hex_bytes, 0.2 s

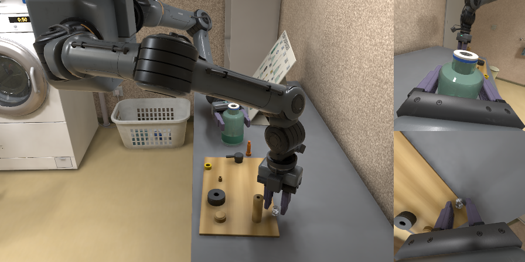R 187 613 664, 0 100 0, 86 0 -51, 32. L 115 573 1017, 24 7 -97, -97 0 -24, 79. Base. Camera 1454, -1 51 86, 100 2 0

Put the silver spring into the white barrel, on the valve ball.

7FD80280B800800800D79800800800800800800435800800800
